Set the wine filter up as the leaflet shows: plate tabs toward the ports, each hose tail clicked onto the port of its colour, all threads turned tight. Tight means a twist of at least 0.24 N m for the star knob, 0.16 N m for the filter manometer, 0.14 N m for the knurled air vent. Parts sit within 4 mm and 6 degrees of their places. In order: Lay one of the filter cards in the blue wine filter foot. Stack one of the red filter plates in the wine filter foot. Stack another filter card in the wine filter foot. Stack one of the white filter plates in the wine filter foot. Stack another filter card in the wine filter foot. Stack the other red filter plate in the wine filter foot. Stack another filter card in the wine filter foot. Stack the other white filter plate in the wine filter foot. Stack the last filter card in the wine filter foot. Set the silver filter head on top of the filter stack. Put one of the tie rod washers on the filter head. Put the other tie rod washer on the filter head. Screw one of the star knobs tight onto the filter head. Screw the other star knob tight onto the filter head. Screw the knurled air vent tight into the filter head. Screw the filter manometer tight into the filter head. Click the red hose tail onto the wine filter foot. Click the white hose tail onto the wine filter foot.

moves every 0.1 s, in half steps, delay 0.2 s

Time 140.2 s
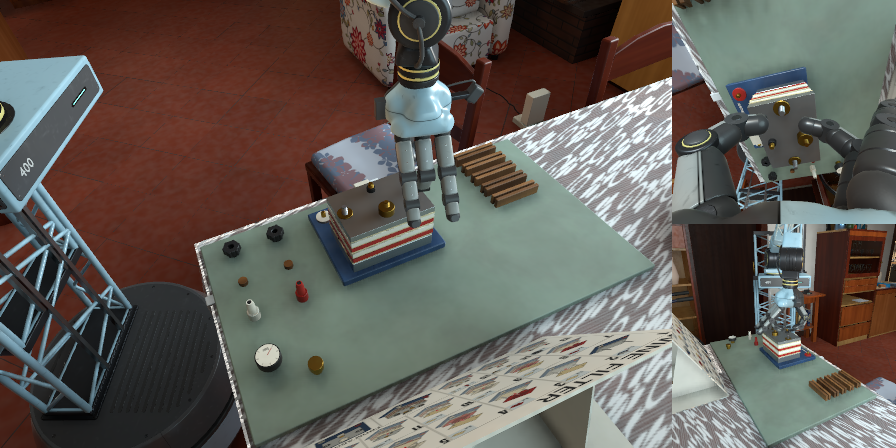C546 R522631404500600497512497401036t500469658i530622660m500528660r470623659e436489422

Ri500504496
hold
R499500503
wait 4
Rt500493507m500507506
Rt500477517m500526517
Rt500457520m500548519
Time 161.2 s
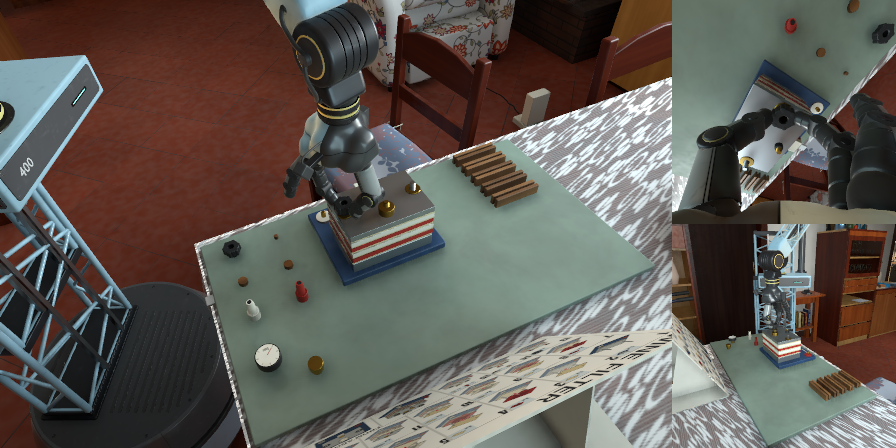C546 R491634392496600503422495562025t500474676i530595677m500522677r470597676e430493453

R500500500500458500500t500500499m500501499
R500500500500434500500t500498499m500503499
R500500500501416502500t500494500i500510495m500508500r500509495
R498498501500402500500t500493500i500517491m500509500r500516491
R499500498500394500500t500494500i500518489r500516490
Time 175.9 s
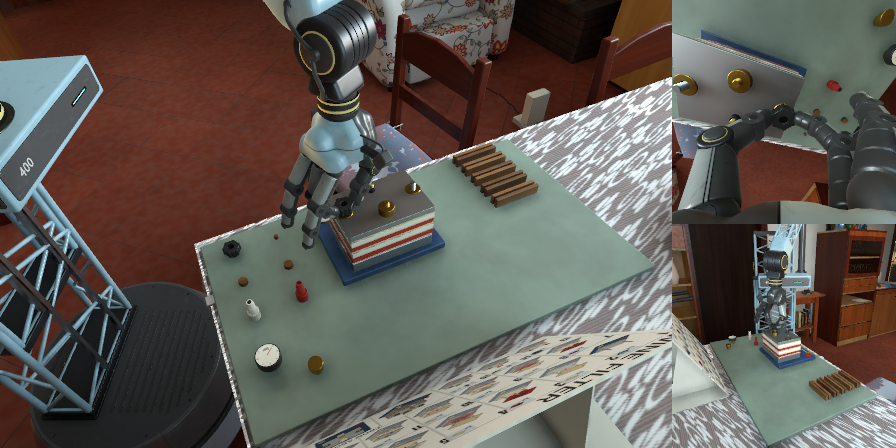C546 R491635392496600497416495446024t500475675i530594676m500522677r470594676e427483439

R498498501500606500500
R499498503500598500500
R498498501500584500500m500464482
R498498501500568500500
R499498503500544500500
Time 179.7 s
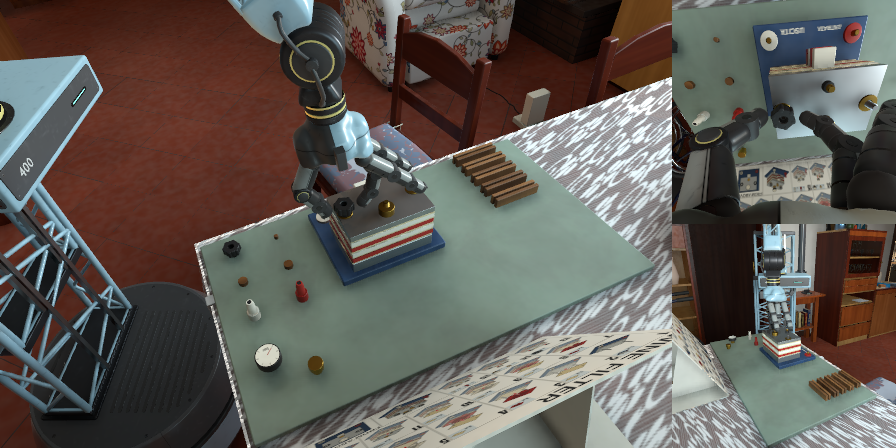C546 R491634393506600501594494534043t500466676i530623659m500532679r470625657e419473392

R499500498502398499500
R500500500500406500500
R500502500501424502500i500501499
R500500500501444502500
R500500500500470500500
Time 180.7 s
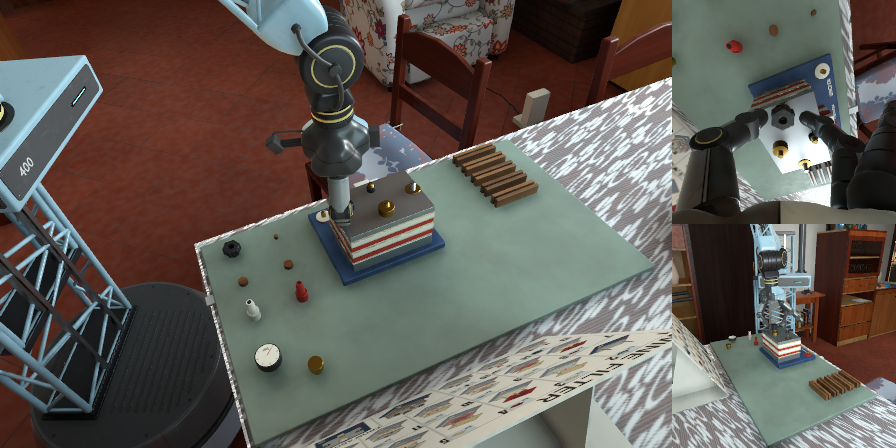C546 R491634393501600505502495600043t500466676i530625657m500532679r470625657e418478370

Rt500506500m500494499
R500500500500502500500t500509500
Rt500504500m500495500
R500500500500502500500t500504500m500496500
R500500500500504500500t500499500m500496500
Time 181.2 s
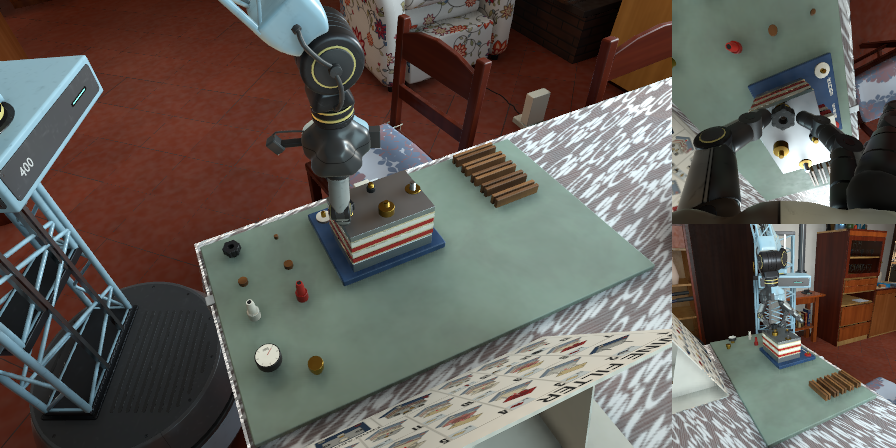C546 R491634392501600505503495600032t500472676i530625657m500527678r470625657e418478370

R500500500500520500500t500505499i500499501m500494498r500499501
R500500500500538500500t500516495i500495504m500477491r500496504
R500500500500562500500t500527489i500493506m500463481r500493506
R500498500500582500500t500529487i500493506m500459478r500491507
R498498501499598498500t500529487i500492506r500490508
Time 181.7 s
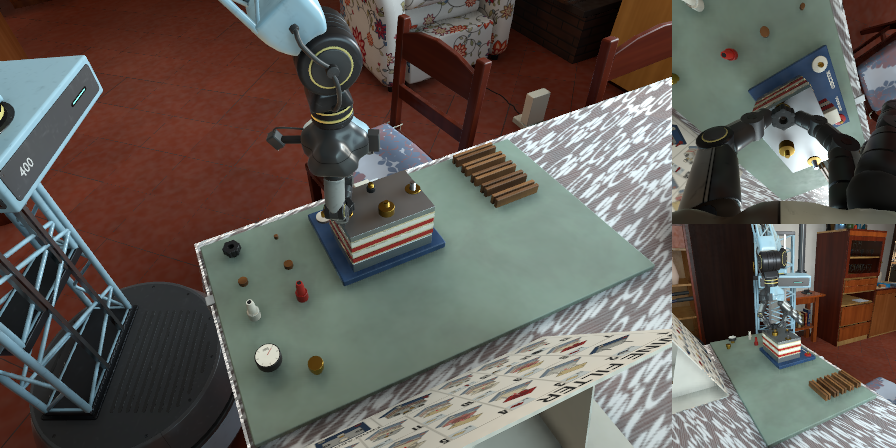C546 R491635392502600505521494598025t500474676i530622659m500522677r470623659e418477372

R499498503499604498500t500527488i500492506m500460480r500493505
R500498500500608500500i500492506m500461480r500497502
R500498500500610500500t500527489i500492505r500498501
R500498500500610500500i500492505m500462481r500497502
R501498502499608498500i500493504r500496503
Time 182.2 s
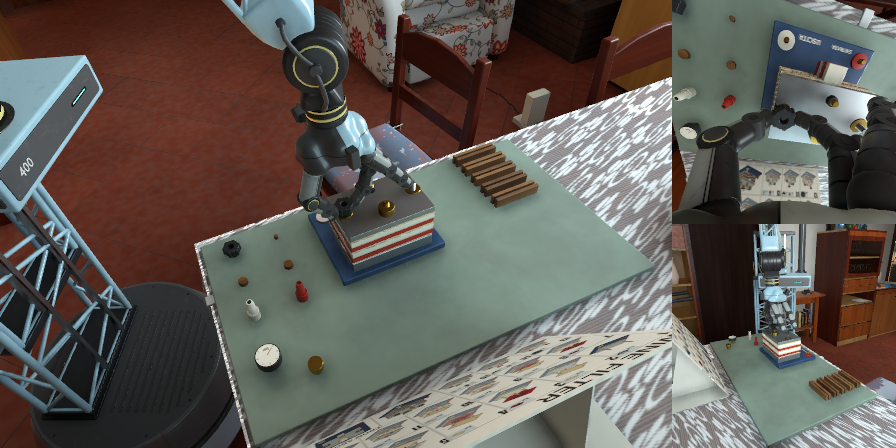C546 R491635392506600503589494545024t500475675i530611668m500522677r470609669e419473387

R501498502500608500500t500526489i500493504r500495503
R501498502500610500500i500494503r500498501
R500498500500610500500i500495503r500501499
R500498500498610501500i500496502r500499500
R500498500498610501500i500496501r500497501
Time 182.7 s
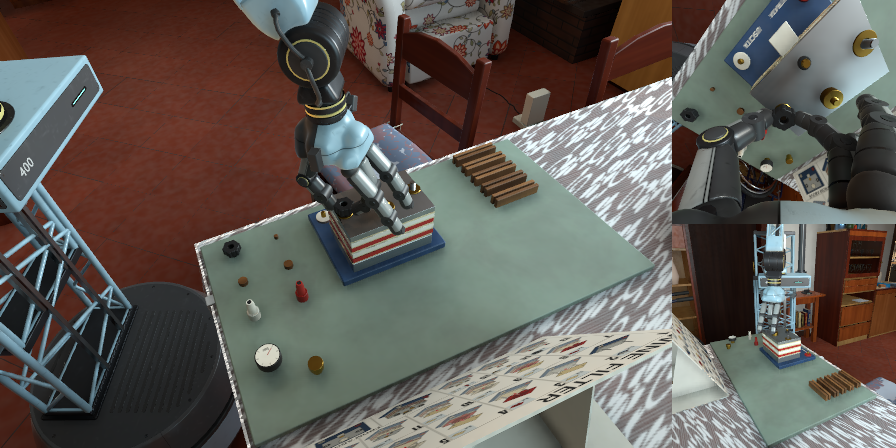C546 R491635392506600498587494452024t500475675i530600674m500522677r470604672e421473405

R500498500498608501500i500498501r500496502
R500498500499608498500i500498501r500495502
R500498500499610498500i500498501r500495502
R500498500500610500500
R500498500500610500500r500496502
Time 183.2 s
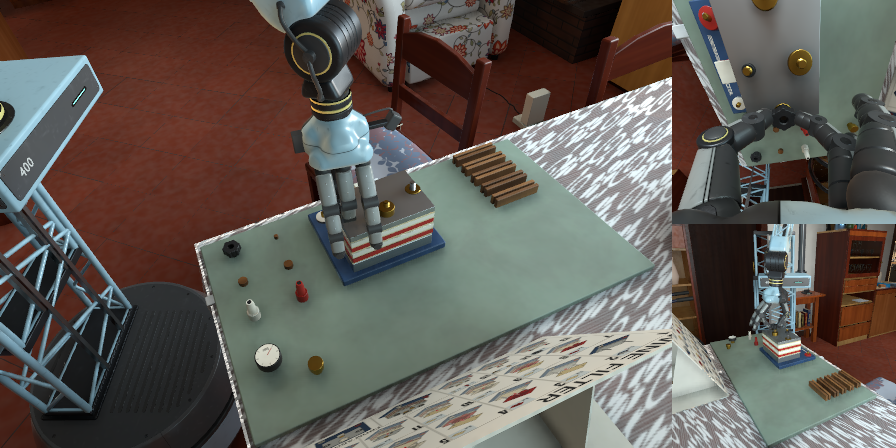C546 R491635392501600494510494401024t500475675i530596676m500522677r470600674e423476423

R500498500498610501500
R500498500498604501500
R500498500500592500500
R498498501500578500500
R498498501500568500500
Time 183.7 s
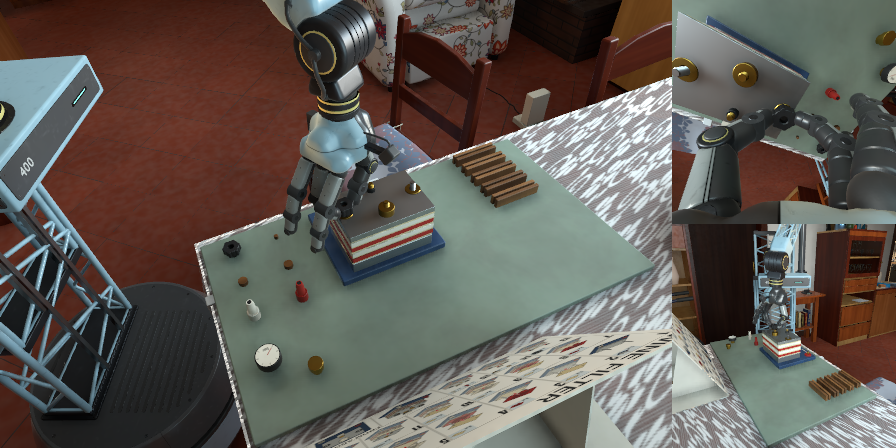C546 R491635392496600496426494433024t500475675i530594677m500522677r470595676e427482438

R498498501500562500500
R497498499500562500500
R498498501500562500500m500463482
R498498501500562500500
R498498501500560500500
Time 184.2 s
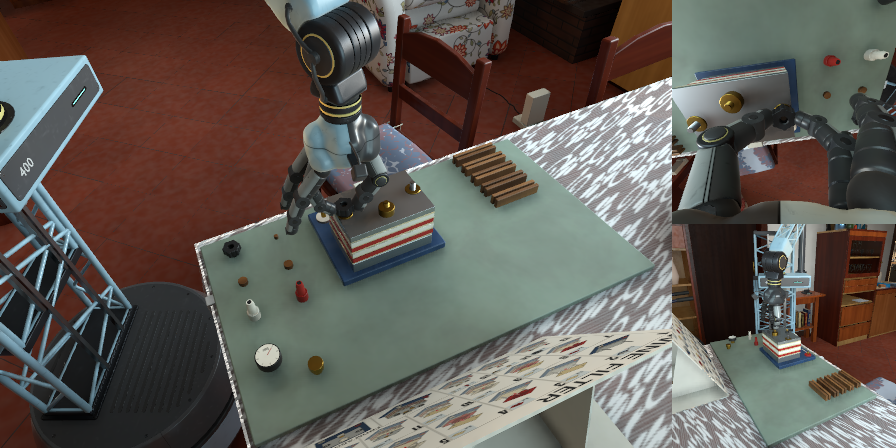C546 R491635392495600499401495485024t500475675i530594677m500522677r470595676e428487444

R498498501500556500500
R498498501500542500500
R498498501500522500500
hold
hold
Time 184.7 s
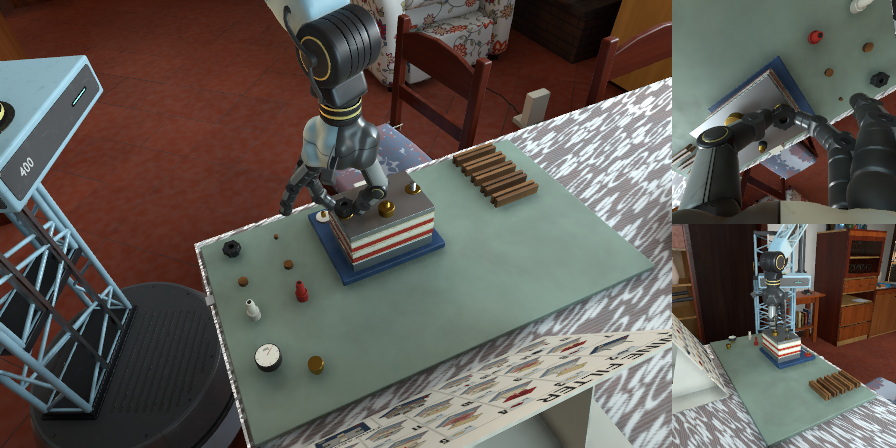C546 R491635392495600502404495527024t500475675i530594677m500522677r470595676e429490449

Rt500518494m500473489
R498498501500502500500t500505499m500492498
Rt500499500m500500501
R498494501500500500500m500501500
R498472501500502500500t500500499
R493452499t500500499m500500499
R457462503500500500500t500498499m500502499
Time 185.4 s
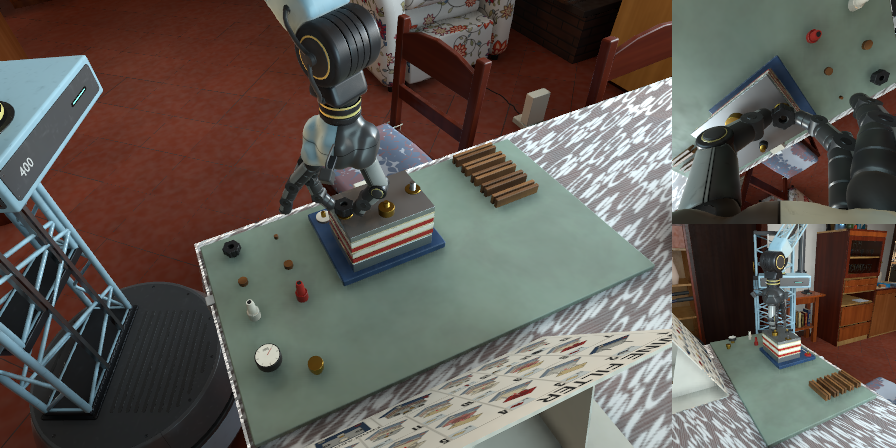C546 R491635393495600502404495528029t500472676i530594677m500524678r470595676e429490449

R419494509500496500500t500495500i500513493m500506500r500512494
R391524509500494500500t500495501i500517491m500507501r500517491
R381540512500492500500t500496501i500517490r500521487
R377548512499492503500i500516489r500518487
R377548512499492503500i500514489e479478490
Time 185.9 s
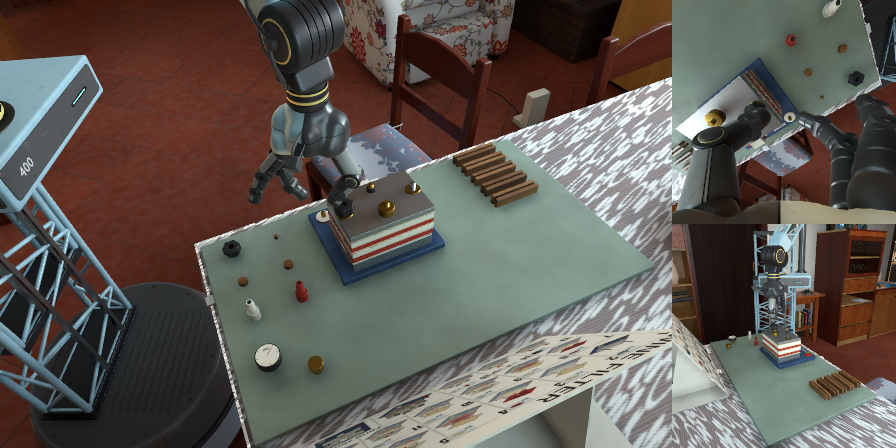C546 R477630394495600502404495526036t500469675i530604672m500528678r470604672e420481449

R377548512501494502500i500511491m500501500r500508493e486480480
R378548511500494500500t500499500i500507495r500505496
R391546509501494502500
R411544509501494502500
R445542505501496502500
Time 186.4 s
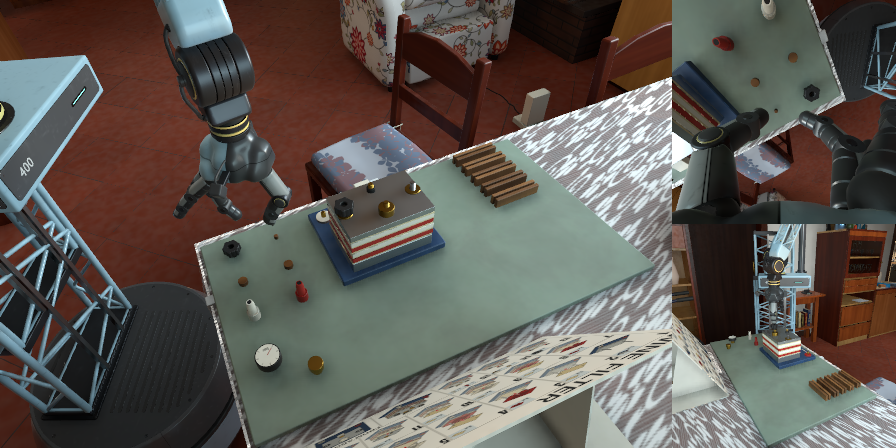C546 R446643397495600501402495520041t500467676i530623658m500531678r470623658e415475444

R472540503
R492524502498498501500
R498510501
hold
hold
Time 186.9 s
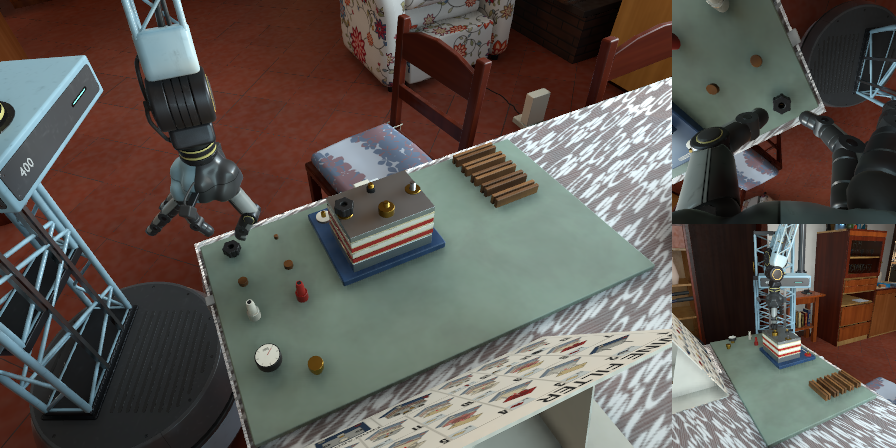C546 R433653399495600501402495517042t500466676i530624657m500532678r470625657e420476436

hold
hold
R501520502503498501500
R501542502503496501500
R500552500500496500500
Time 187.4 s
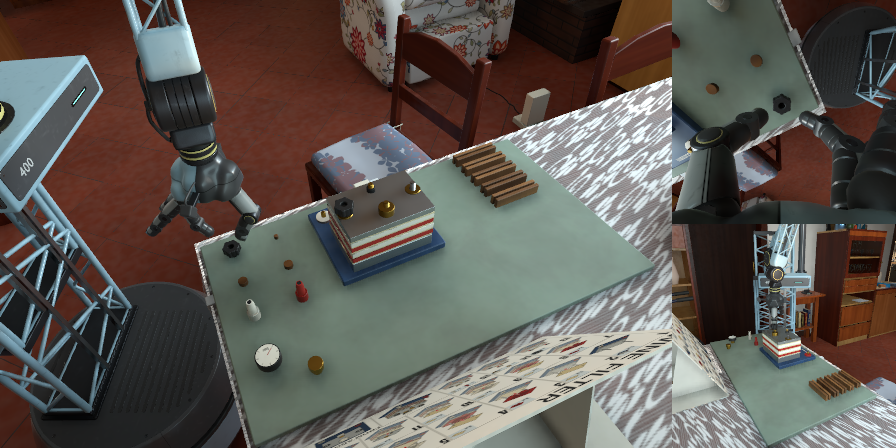C546 R433653399495600500401495516042t500466676i530624657m500532678r470625657e420476436

R500542500
R498532501
R501524502
R500514500
hold
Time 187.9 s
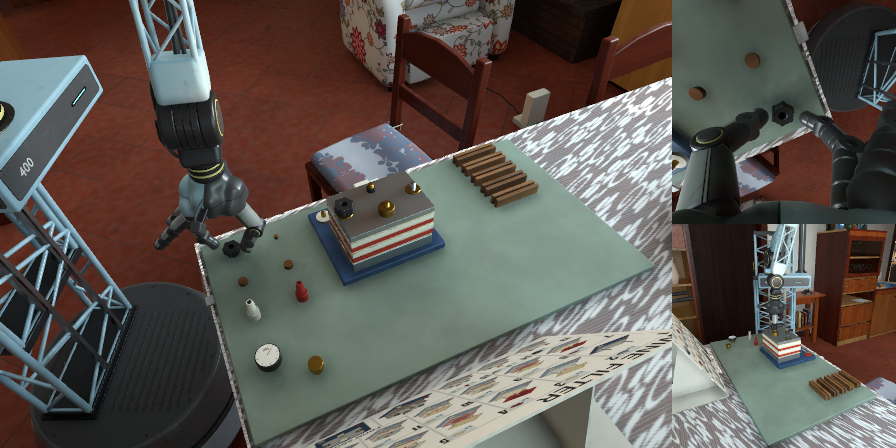C546 R433663399494600501401494514042t500466676i530624657m500532678r470625657e430483429

hold
hold
Rt500502500m500498500
Rt500505500m500494500
R500500500500498500500t500509500
Rt500505500m500495500
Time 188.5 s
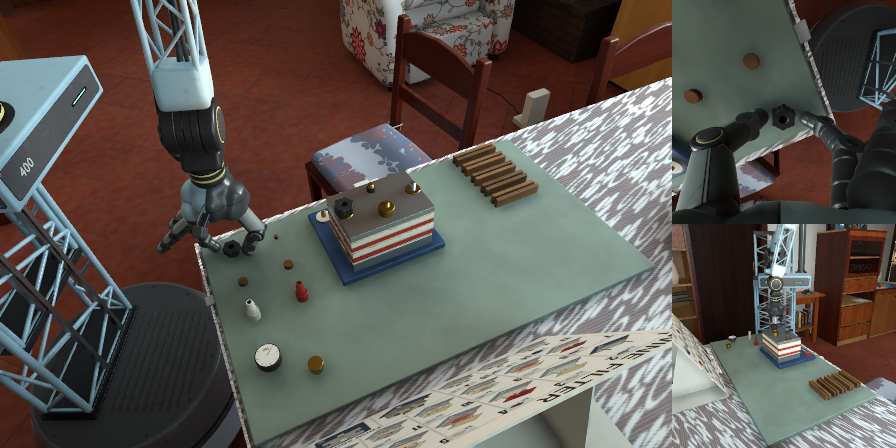C546 R434665399495600501401495514042t500467676i530624657m500531678r470625657e431484427

R500500500500498500500t500505500m500494500
R500496500m500495499
R500480500t500513495i500497503m500480492r500497502
R500458500t500523490i500493506m500465483r500494505
R500426500502482499500t500526488i500493506m500463481r500492506
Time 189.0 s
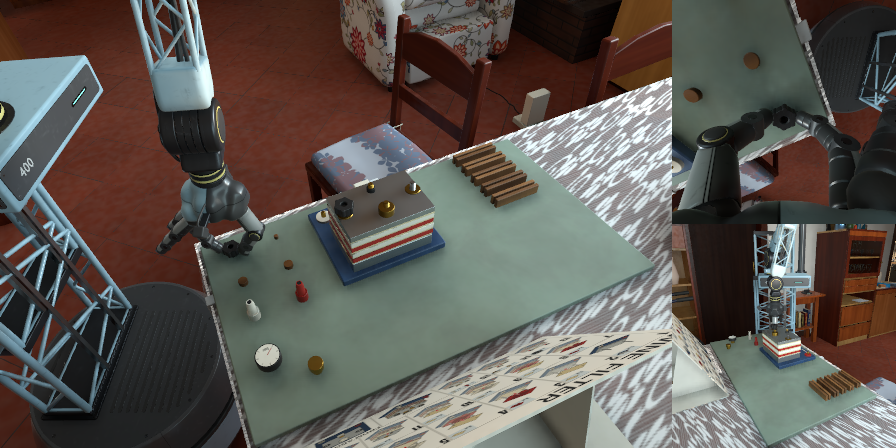C546 R434665399495600501401495513028t500473676i530624657m500525679r470625657e431484427

R501402502502460499500t500525489i500492506m500463482r500492506
R509386500501434497500t500525490i500492506m500462482r500492506
R522386500501416497500t500525489i500492506m500461480r500492505
R555408499501406497500i500492505r500492505
R589434500501402497500i500492505m500461481r500492505
